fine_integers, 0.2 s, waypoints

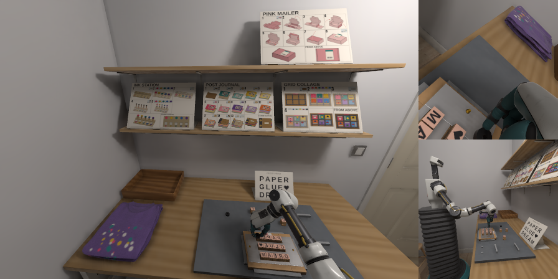R 454 -370 91, 1 0 -100, 24 97 0, 9, tips 15 30 124, 15 63 125, 7 45 65, -10 41 58, -22 41 52. Base. Camera 81 -31 757, 90 -24 -37, -26 -96 0
45365,-36984,9054,3856,31112,-50,933,1506,2976,12400,1511,6347,12543,669,4470,6452,-1044,4137,5776,-2182,4094,5200,0,0,0

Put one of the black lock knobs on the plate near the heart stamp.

45200,-32832,8905,-518,31447,-27,0,1624,3617,12249,1648,5649,12373,664,4479,6454,-1061,4153,5767,-2123,4015,5245,9,-13,-5
